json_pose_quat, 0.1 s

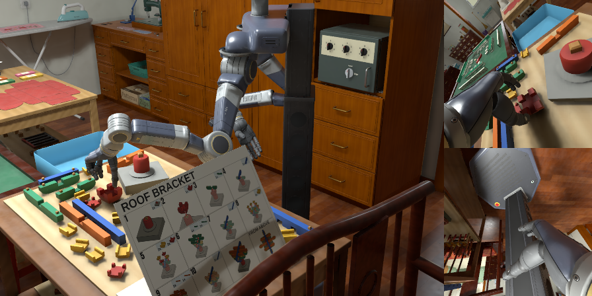R 85 -82 763, -42 90 -13, -31 -27 -91, 96, tips 15 -12 123, 21 106 124, 4 106 125, -13 107 122, -28 104 102. L 472 492 885, 2 0 -100, -85 53 -2, 67, tips 15 -6 124, 24 -87 125, 6 -87 125, -10 -40 67, -21 -39 59. Base. Camera -141 1844 1606, 16 -90 -40, -99 -16 -3
{"right": {"position": [0.085, -0.082, 0.763], "rotation": [0.602, -0.752, -0.010, 0.269], "gripper": 0.096, "thumb": [0.015, -0.012, 0.123], "index": [0.021, 0.106, 0.124], "middle": [0.004, 0.106, 0.125], "ring": [-0.013, 0.107, 0.122], "little": [-0.028, 0.104, 0.102]}, "left": {"position": [0.472, 0.492, 0.885], "rotation": [0.011, -0.483, 0.875, -0.006], "gripper": 0.067, "thumb": [0.015, -0.006, 0.124], "index": [0.024, -0.087, 0.125], "middle": [0.006, -0.087, 0.125], "ring": [-0.010, -0.040, 0.067], "little": [-0.021, -0.039, 0.059]}, "base": [0.000, 0.000, 0.000]}

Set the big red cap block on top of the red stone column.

{"left": {"position": [0.469, 0.489, 0.880], "rotation": [0.004, -0.483, 0.875, -0.008]}}
